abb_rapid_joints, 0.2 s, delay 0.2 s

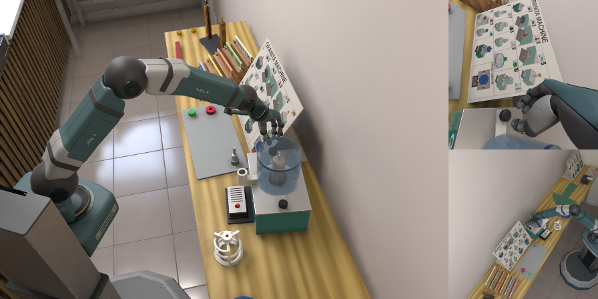R joints 46 41 87 19 -31, 509 -472 1006, -21 -22 -95, 92 -37 -12, 21, tips 15 29 124, 24 65 125, 6 65 125. Torso joints 692. Base. Camera -386 -654 1954, 63 25 -74, 31 -95 -6
MoveAbsJ [46.0,40.7,86.9,18.9,-30.8], vmax, fine, tool0;
g_MoveTo 20.8;
Set_thumb [15.4,29.1,123.7];
Set_index [23.6,64.5,125.2];
Set_middle [6.0,65.4,124.9];
Set_torso [692.2];
Set_base [0.0,0.0,0.0];

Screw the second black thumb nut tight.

MoveAbsJ [43.6,41.4,79.2,35.6,-72.2], vmax, fine, tool0;
g_MoveTo 23.5;
Set_thumb [15.4,27.3,123.7];
Set_index [23.5,65.7,125.0];
Set_middle [6.0,66.4,124.8];
